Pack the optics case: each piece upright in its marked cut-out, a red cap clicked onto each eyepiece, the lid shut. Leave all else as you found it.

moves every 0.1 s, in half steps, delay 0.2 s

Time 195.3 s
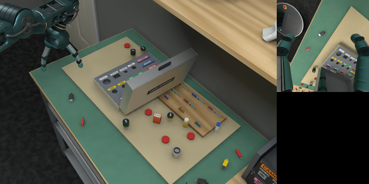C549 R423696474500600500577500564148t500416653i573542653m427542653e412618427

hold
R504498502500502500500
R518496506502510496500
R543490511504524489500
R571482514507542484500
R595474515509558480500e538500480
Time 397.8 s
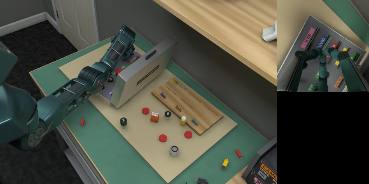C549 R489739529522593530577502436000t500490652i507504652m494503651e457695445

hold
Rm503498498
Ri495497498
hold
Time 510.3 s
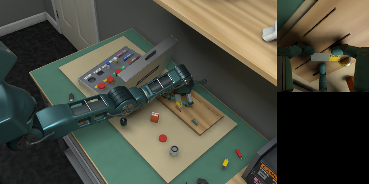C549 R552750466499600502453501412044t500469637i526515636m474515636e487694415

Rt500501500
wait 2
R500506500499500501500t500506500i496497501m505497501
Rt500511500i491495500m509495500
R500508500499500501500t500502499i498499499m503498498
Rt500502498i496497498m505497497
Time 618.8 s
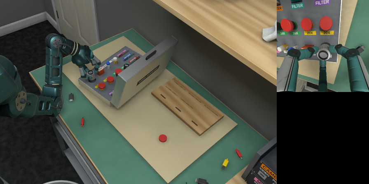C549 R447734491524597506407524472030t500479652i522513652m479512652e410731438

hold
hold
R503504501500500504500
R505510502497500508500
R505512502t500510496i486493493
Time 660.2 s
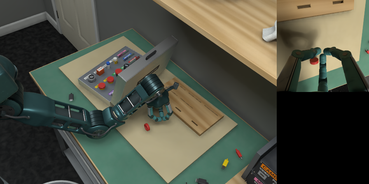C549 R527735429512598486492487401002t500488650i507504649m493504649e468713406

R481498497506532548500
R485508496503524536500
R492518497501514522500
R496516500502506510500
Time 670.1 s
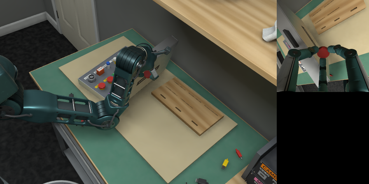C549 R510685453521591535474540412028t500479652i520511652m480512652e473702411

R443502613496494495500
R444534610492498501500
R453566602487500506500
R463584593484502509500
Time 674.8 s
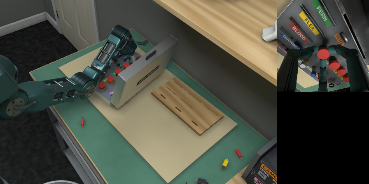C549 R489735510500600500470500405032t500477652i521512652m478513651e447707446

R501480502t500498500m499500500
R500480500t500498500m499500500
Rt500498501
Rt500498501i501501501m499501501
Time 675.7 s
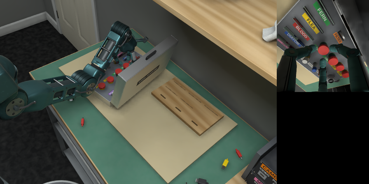C549 R489731510500600500470500405041t500471653i525514653m475514653e447705447

R515464495484472468500
R519456494478464460500
R523448492473460455500
R526444490470456452500
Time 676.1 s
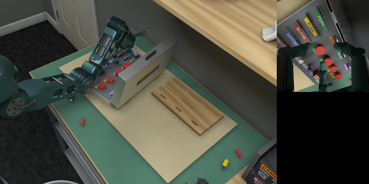C549 R492724508522597491487494401066t500459653i536521653m464521653e445702450

R526444490470454452500
R526444489468452453500
R527444488466454454500
R527444488467454456500
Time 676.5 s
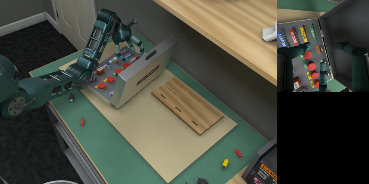C549 R499712506557581485514473405068t500458653i537521653m463521653e441701454

R529444487465452456500
R529446487463452457500
R529446487461454456500
R529446487461454456500
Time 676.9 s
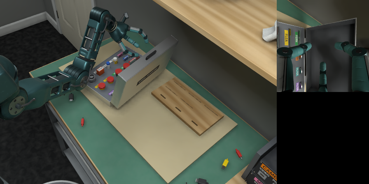C549 R505700504582556492530445422068t500458653i537521653m463521653e439704453

R529446487460456459500
R528448485458456460500
R529448483456458460500
R529450483454458461500
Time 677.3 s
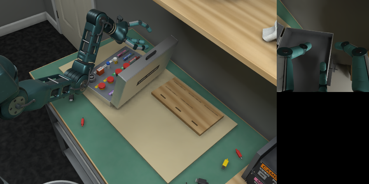C549 R511688501595529509530417452068t500458653i537521653m463521653e439707451

R529450481454460461500
R526454480454460461500
R525454478452462462500
R524456476451464465500
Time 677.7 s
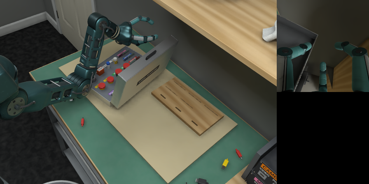C549 R517678498595509531513402488068t500458653i537521653m463521653e443709447

R523460472450464467500
R524462470450464467500
R522466466449464468500
R519472463449464468500
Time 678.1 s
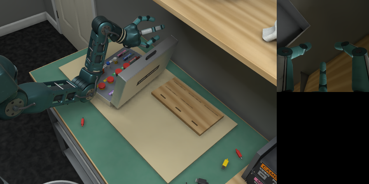C549 R522669493585502553488403523068t500458653i537521653m463521653e449708442

R516480458447464469500
R515486456446464467500
R515494454445464465500
R512504453445464465500
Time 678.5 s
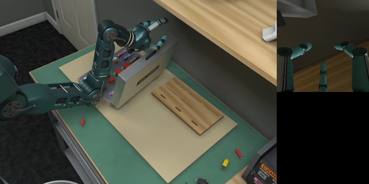C549 R525665485570508571459423549068t500458653i537521653m463521653e457707436

R510516454447464464500
R508522455448464462500
R505528456449464459500
R501534458451464458500
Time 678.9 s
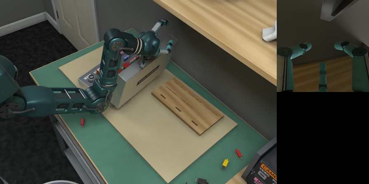C549 R527667476554521582429458557068t500458653i537521653m463521653e462709426

R495540463453466458500
R490544467452466456500
R481548478454464455500
R474550485457464458500
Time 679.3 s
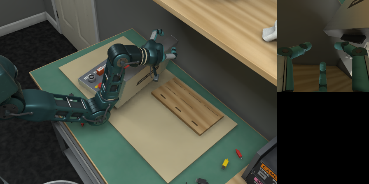C549 R526675468541536584410501544068t500458653i537521653m463521653e462715417

R467550495466470463500
R466546502474476470500
R475548507484486483500
R484546507
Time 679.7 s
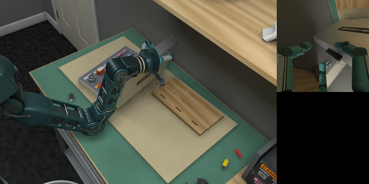C549 R520685466535547581408534520068t500458653i537521653m463521653e456723412

R494530505500498500500
hold
R500500500500500500500
hold
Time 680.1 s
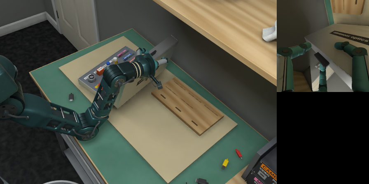C549 R518692467534548581409537516068t500458653i537521653m463521653e451727410

hold
R494496505496500495500
R488490512491500491500
R477484521490500487500
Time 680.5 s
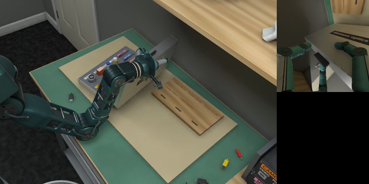C549 R517692468534549580409538516068t500458653i537521653m463521653e451727411

R467482530486500484500
R459482536482500479500
R454482540479500478500
R451484543479500477500
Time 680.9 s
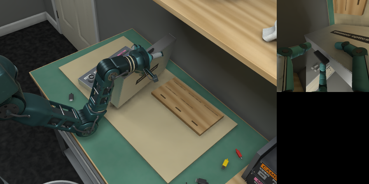C549 R512688473540552575414550511068t500458653i537522653m463521653e449727417

R450486544480500476500i499499499
R451492543481500478500
R450496544479500478500
R445500549478500475500
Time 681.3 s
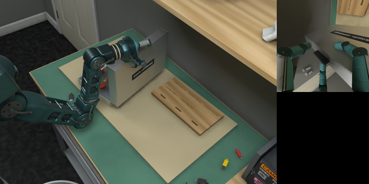C549 R502686481549555567424565503068t500458653i537521652m463521653e442727426

R440504553474500472500
R437510554474500470500
R437514554474500470500
R438522554474500470500i500500501
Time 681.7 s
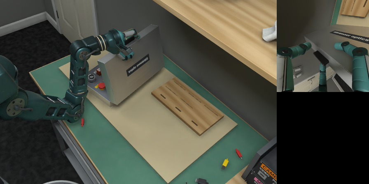C549 R491686491560555557438578491068t500458653i536521652m463521653e430728434

R440526553474500470500
R444534551474498470500
R445538549474498470500
R449544547474500470500
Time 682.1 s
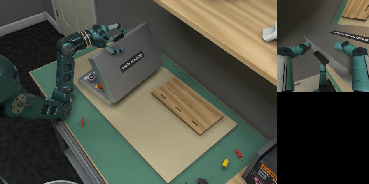C549 R479691502572551547455586475068t500458653i537521653m463521653e417732435

R448548545474500470500
R451552543474500470500
R454556540474500470500
R459562536475500469500
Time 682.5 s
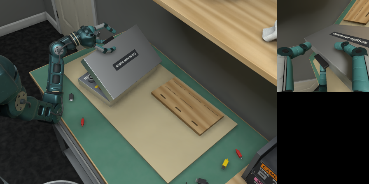C549 R468701511582543538474587458068t500458653i536521653m463522653e408735432

R464566531475498469500m501499500
R469566529474498472500
R474560525475500474500
R479556518479500477500m502499500
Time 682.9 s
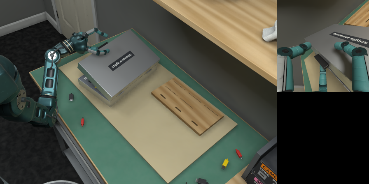C549 R461714518590531532493581442068t500458653i536521653m462522653e404737429

R482552514482500479500
R487542510486500484500m503498499
R491532509490500487500
R495522504492500492500
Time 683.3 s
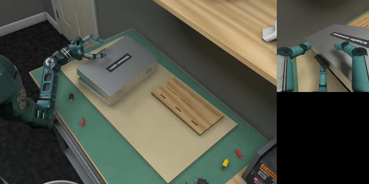C549 R457724521594521528504573432069t500458653i536521653m462522653e402737428

R497514503495500494500
R498508501497500497500m503498500
R498508501497500497500
R498506501
